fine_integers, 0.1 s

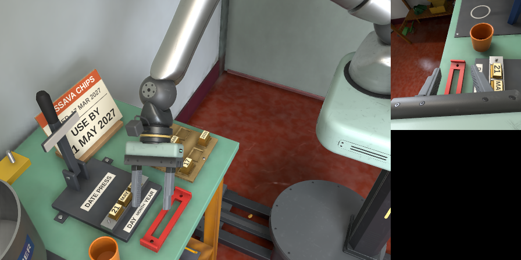R 386 527 78, -29 71 -64, 96 21 -19, 56. Camera 114 899 767, 29 -62 -72, -90 -43 0
38635,52723,7841,-15263,-17416,-4908,5585

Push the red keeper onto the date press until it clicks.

37017,51452,6268,-16481,-16818,-7205,5585
